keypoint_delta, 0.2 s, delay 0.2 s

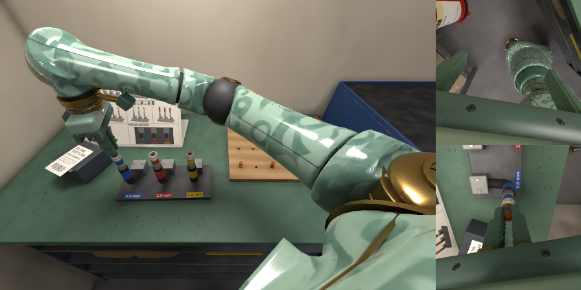R -262 311 310, 0 100 0, 22 0 -98, 11. L -408 212 -47, 0 100 0, 77 0 64, 110. Base. Head -40 44. Camera 511, 0 69 72, 100 0 0

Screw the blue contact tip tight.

R501501501520499485482499513 L500500500 B500500500
